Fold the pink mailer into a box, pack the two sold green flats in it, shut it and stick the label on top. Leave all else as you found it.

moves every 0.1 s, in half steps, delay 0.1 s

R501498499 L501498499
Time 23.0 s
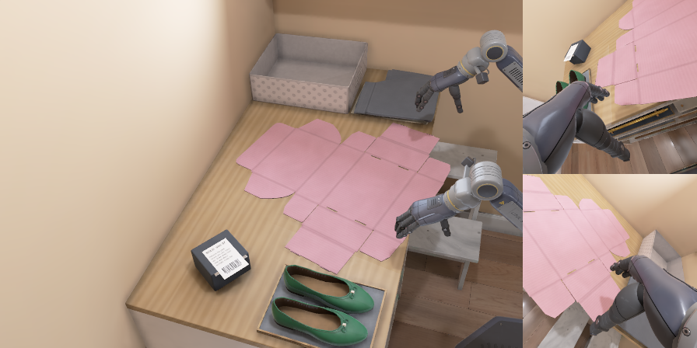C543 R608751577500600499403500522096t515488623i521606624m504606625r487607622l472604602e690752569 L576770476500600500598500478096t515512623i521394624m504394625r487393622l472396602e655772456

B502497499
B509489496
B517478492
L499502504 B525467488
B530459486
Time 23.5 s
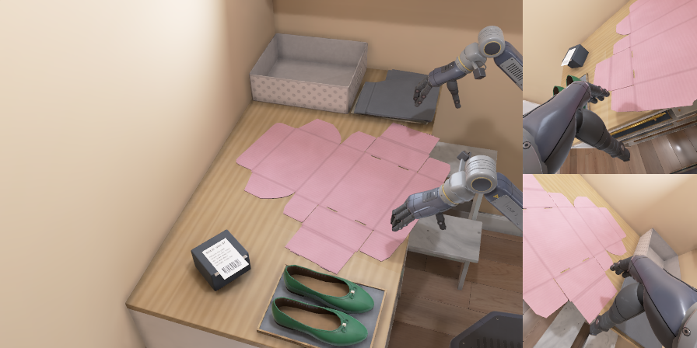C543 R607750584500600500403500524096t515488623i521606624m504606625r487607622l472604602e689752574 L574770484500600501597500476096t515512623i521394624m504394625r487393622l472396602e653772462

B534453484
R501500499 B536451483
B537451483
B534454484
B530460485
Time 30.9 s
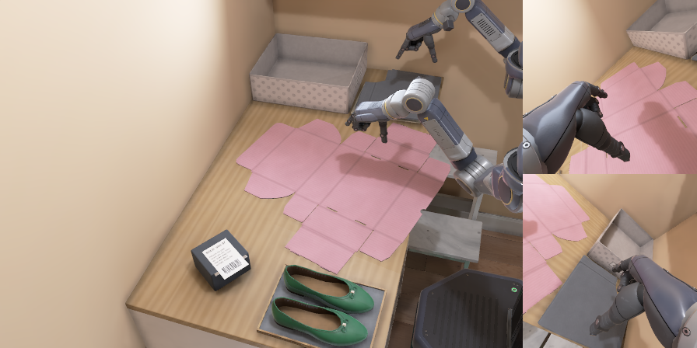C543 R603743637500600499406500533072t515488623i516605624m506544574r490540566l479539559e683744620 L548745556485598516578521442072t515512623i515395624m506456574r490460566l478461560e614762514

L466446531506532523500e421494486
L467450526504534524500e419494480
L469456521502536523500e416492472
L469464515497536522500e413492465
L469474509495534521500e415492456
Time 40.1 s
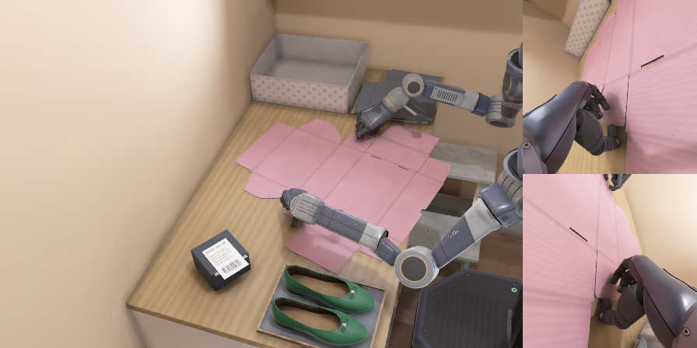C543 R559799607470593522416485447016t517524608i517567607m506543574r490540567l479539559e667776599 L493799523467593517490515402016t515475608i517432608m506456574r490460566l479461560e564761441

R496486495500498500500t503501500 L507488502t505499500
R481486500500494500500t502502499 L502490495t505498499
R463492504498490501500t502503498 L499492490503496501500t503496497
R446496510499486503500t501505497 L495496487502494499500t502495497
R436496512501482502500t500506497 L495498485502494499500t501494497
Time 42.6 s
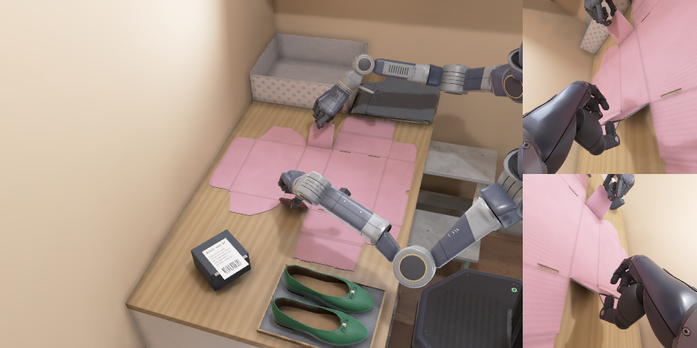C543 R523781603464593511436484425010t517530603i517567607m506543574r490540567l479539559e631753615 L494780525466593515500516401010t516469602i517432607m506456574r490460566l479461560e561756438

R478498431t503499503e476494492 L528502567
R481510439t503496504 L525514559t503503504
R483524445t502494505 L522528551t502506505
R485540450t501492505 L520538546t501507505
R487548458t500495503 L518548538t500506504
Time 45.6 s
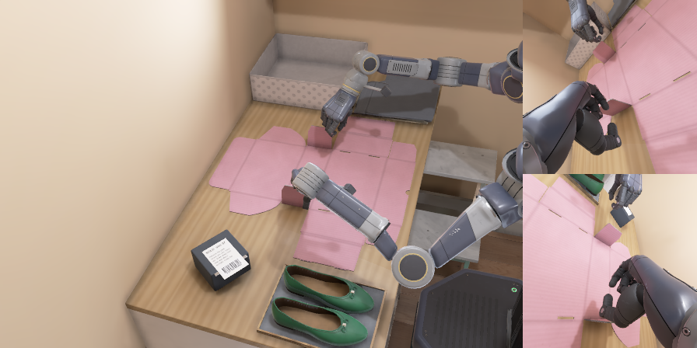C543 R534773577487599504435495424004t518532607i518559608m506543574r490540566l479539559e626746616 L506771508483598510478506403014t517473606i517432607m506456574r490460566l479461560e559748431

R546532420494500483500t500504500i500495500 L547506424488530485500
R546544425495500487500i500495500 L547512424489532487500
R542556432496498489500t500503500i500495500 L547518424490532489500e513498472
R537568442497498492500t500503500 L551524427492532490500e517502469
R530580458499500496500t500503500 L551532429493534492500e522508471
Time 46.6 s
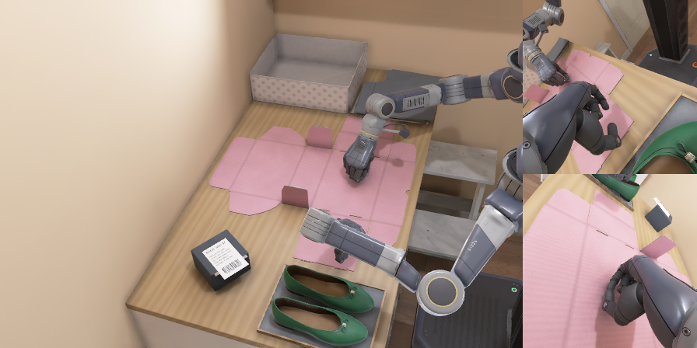C543 R548797553500600500435500424000t517540607i519552608m506543574r490540566l479539559e630759610 L530790471500600501429501430014t517473606i517432607m506456574r490460566l479461560e570749413

L511544490498510501500
Rm500500497r500500497
Rm500500497r500501498l500501498 L503500501
R502500499m500500497r500501498
hold
hold
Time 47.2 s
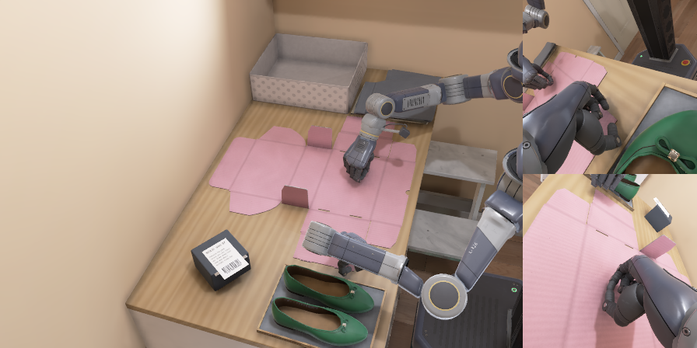C543 R548797553500600500435500424000t517540606i520551608m506544569r490541561l478541555e630759610 L531796470500600500426500433014t517473606i517432607m506456574r490460566l479461560e572751413

Ri500498499
R503500501t500502499
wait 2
R500512500 L502504499
R500526500t500501499 L502512499
R502530499i501499499 L499516498
R502528499 L499514498
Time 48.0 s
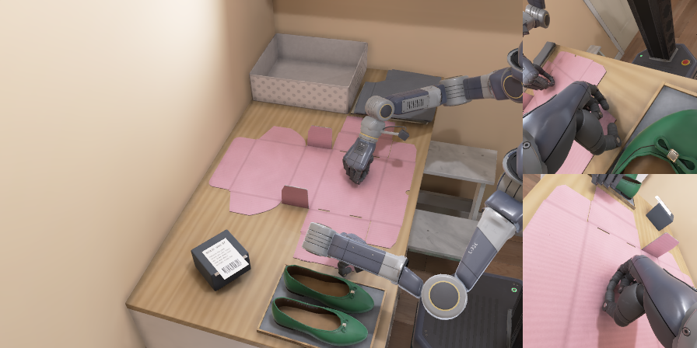C543 R548800553499600500435499424000t517539606i519550607m506543569r490541561l478541555e631761609 L531798470500600500426500433014t517473606i517432607m506456574r490460566l479461560e572752414

R504526499t501505498i501497499 L500514500
Rt501512494i501491495r500500499 L501518502
R504524499t503518490i503485491m500501498r500501498l500500498 L502518506t501500500
Rm500500497r500500497 L503518508
Rm500500497l500501498 L503508509
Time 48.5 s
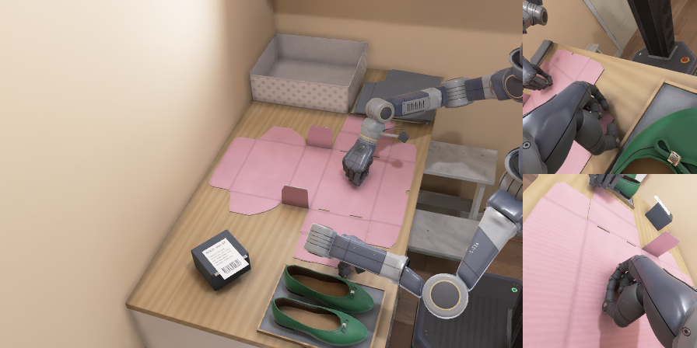C543 R547801553499600499435498424000t518540604i520550605m506544568r490541560l478541555e631761609 L532800471499600499426498433014t516473606i517432607m506456574r490460566l479461560e572752414

Rm500500497r499501497l500501498 L504504511
Rt503518491i503485491 Li500499502
Rm500501498l500501498 L502504506t500500501
Rr500501499 L502504506
Rm500501499 Li499498502
Lt499499500
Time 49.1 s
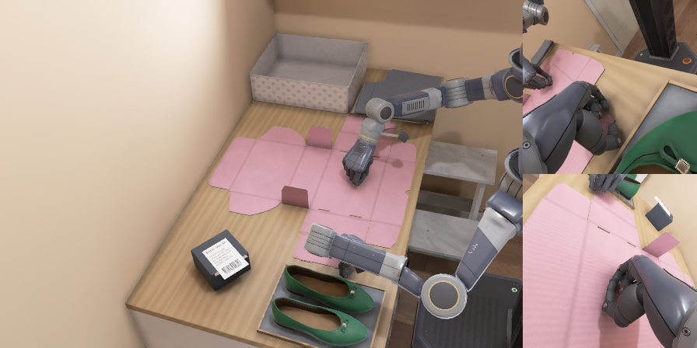C543 R548801553499600499435498424000t518539604i520550605m506545563r490543556l478542551e631761609 L532801472500600500426499433015t518474607i517434607m506456574r490460566l479461560e572753415

L502500506
L502496506t498499500i499497502
L502490506
L502484506
L503478508t497498499i500500499
L503472509i500501499e492486496
L505466513t497497498
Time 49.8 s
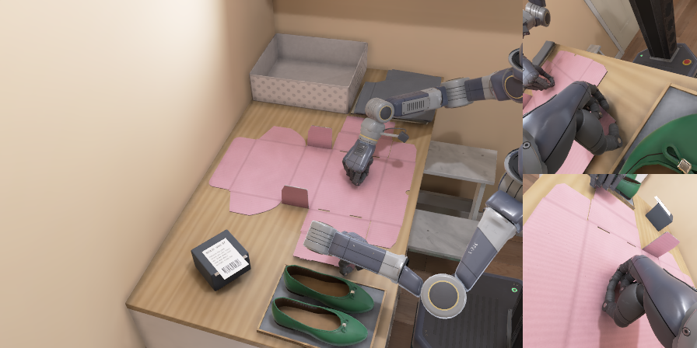C543 R548801553499600499435498424000t518539604i520550605m506545563r490543556l478542551e631761609 L532798472500600499426500433017t518475608i517431609m506456574r490460566l479461560e571752415

L504464518502502499500i500501499
L506460523506502494500t496495497e485480501
L508458529512500487500t496494497e481472500
L510460535517500481500t496493497e484482508
L512464540522502478500e485496518
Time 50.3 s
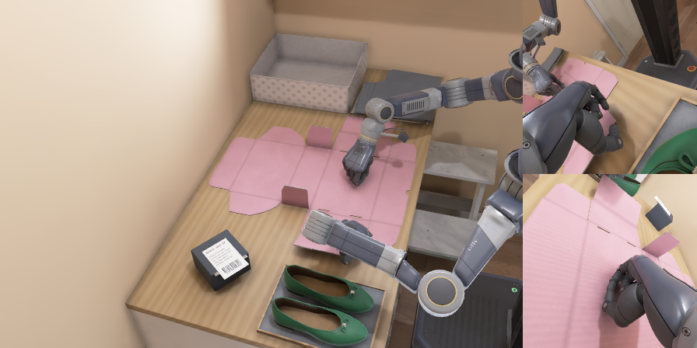C543 R548801553499600499435498424000t518539604i520549605m506545563r490543556l478542551e631762609 L534788475504600504426506433017t518477607i517432607m506456574r490460566l479461560e568747414

L513472542524502477500t497494498e486500520
L513480544520500478500t498499500i501504500e487498517
L509492543512494485500t500502502e491500512
L504498537501490497500t501504502i500505501
L495504523489488510500t501501501i500502500
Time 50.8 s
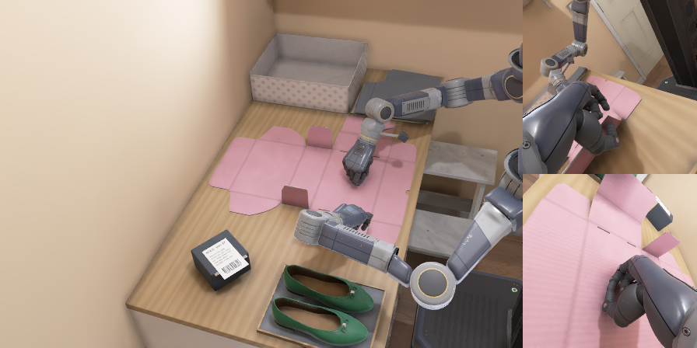C543 R548801553499600499435498424000t518539604i520549605m506545563r490543556l478542551e631761609 L537781486522595520430530435013t516474605i518435608m506456574r490460566l479461560e565746418

L487508511483486519500t501496499i500502499r500500499
L489506504488492513500t501491497i501505496m500500497r500500497l500500498
Lt501487496i502509495
Lt500489496m500500497r500500497l501500497
Lt500492498i501506499m500500497r500500497
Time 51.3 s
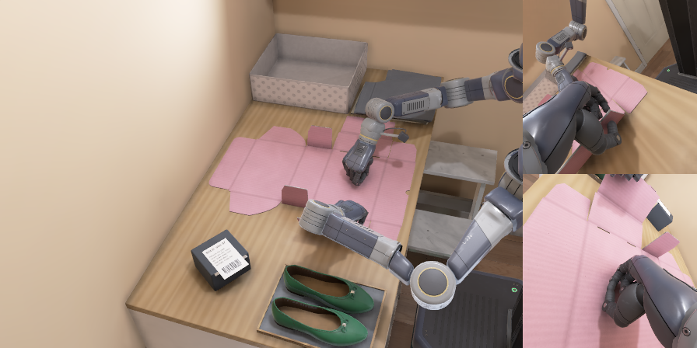C543 R548801553499600499435498424000t518539604i520549605m506545563r490543556l478542551e631761609 L535783489512598513434517427003t518467604i519443604m506456571r490460564l479461558e565745417

L501500502t500494499i500504500m500500497r500500497l501499497
Lt500494498i500504499m500500497r500500497
Lm500500497r500500497l500500498
L501496502499498503500t501490496i502508497m500500497l500500498
L502480506494488506500m500500497r500499497l500500498
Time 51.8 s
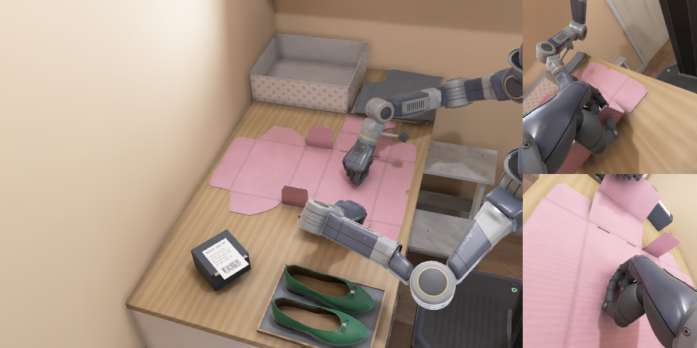C543 R548801553499600499435498424000t518539604i520549605m506545563r490543556l478542551e631761609 L535783489512598513434518427000t518464604i519446604m506456567r490460560l479460554e565745417

L503460514488478508500i501509496m500500497l500499498
L506446530482474510500t500489495i499510495m500499498e492462488
L510442545481474513500t500488494i499511494m500499498r499499499l500499499
L512452553483478512500l500499499
L512466553484484510500
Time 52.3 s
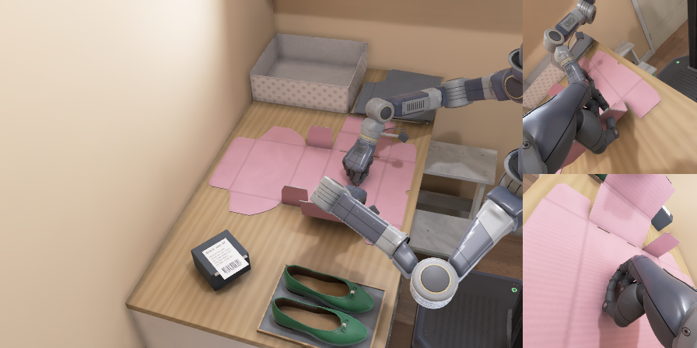C543 R547801553499600499435498424000t518540605i520550606m506545563r490543556l478542551e631761609 L536772495502600503448504415000t519463606i519447606m506455563r490459557l479459552e564738415

L512472553486488509500t500487493i502508496r500499499
L511476555486488509500e470458534
L513484561486490507500
L516494564486492507500
L514498565486492507500
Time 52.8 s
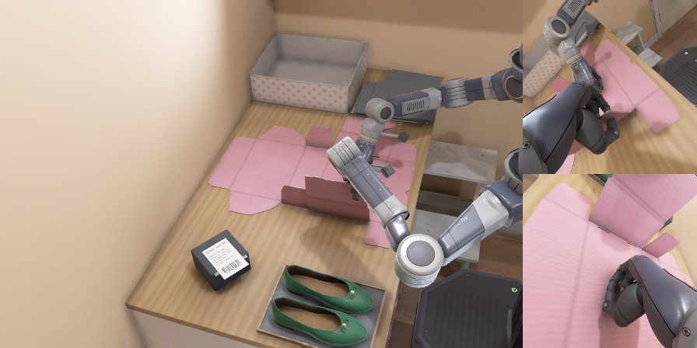C543 R547801553499600499435498424000t518540605i520550606m506545563r490543556l478542551e631761609 L541765510494599486459485410000t519465607i520450605m506455563r490457557l478458551e554726426

L510502554487492507500t500489494i501504498r500500499
L493500498502492499500t499496498i500501499r500500499e503496490
L472496440519496493500t500501500i500499500r500501500e532526429
L461504408530498489500t500502500i500498500r500501500e553554405
L462512403531498487500t500503501i500496500e560566417
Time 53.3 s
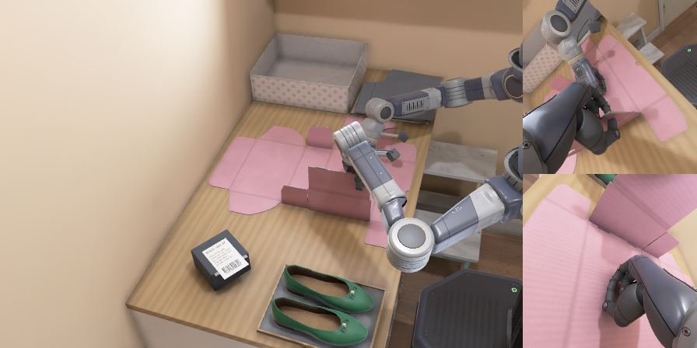C543 R547801553499600498435498424000t517540605i520550606m506545563r490543556l478542551e631761609 L541764511494599485462483409000t520466607i520450605m506455563r490457557l478458551e554726426

L467518412520500491500t500504500i499495500e551546440
L475516428507498495500t498509499i497487502m500501505r500501504l500502504e535520460
L486488460499492498500i498487502m500501506l500501503e515496478
L494456489500486500500m500499507r500501503l501502506e502480489
L499440503498482501500i499495501m500500506r500502504e495468493
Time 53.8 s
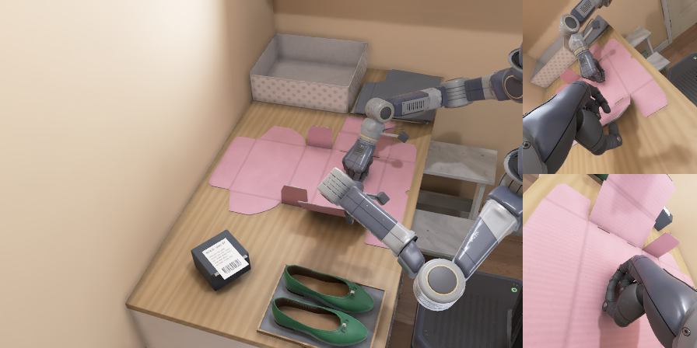C543 R547801553499600499435498424000t517540605i520550606m506545563r490543556l478542551e631761609 L533766492500600500465500406013t518475607i518437606m506456566r490458560l478460554e566735411

L499442503498482501500t499499500m500500505r500502504l501501504e494466496
L499466503500490500500t499498500m500501504l500500502e500480494
Lr500500502l500500502
L500500500r500500502
Lt500499500
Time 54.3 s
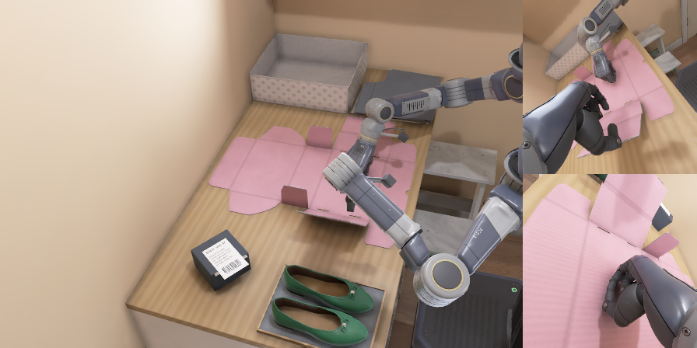C543 R547801553499600499435498424000t517540605i520550606m506545563r490543556l478542551e631761609 L533755492500600500476500403015t517474606i517432607m506457574r490460565l479461559e565729409

hold
hold
L499502503
hold
L499502503
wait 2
R504502501503500497500 L523502492505492509500
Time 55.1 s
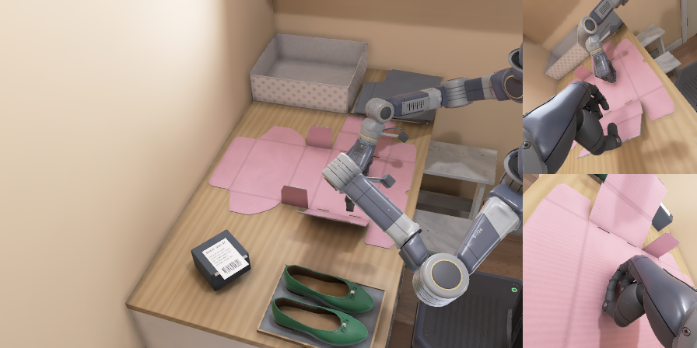C543 R547801553499600499435498424000t517540605i520550606m506545563r490543556l478542551e631761609 L533755492500600500476500403014t517474606i517432607m506457574r490460566l479461560e565729409

R508478504t502513493i502491494m500500502r500499502l501499502e496484512 L548502485511484519500
R522448515504502505500t500497499i499506499m500499503r500498506e514478523 L560506483514482523500
R543424532504502511500t500488501i498516501m500499509r500498505l501497507 L562514484514482523500
R562434548505500513500t500486501i498517501m500499506r500499507l500498504 L559532486514482523500
R572454560505500515500t500489503i498512502 L554552490512482523500e599570469
